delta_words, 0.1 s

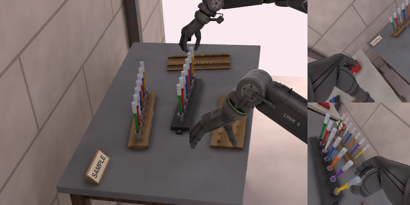R 61 958 1768, -5 100 -4, -93 -6 -35, 25, tips 12 21 104, 20 58 105, 5 58 105, -8 34 54, -18 33 48. L 80 812 1007, 0 100 0, 97 0 -22, 81, tips 13 10 103, 18 -89 104, 3 -90 105, -11 -90 102, -24 -88 86. Base. Camera 1929, -5 56 83, 100 9 0

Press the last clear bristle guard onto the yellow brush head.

R right 7 up 44 away 3 open 1t500499500i500501500m500501500r500500501l500500501 L right 0 B500500500
